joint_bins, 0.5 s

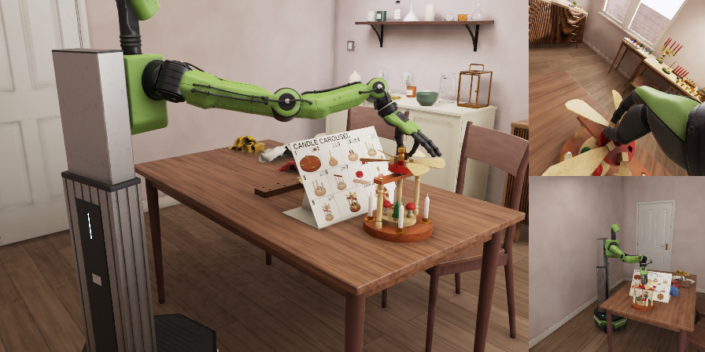R joints 62 50 32 -74 49, 521 -723 253, 11 4 -99, 4 -100 -3, 55, tips 25 35 124, 22 58 125, 4 153 102, -18 144 98. Torso joints 698. Base. Camera -974 -1356 672, 74 60 -30, 62 -78 -2

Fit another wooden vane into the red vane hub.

109 130 150 117 179 109 128 128 128 128 128 128 128 128 128 128 128 128 128 128 128 128
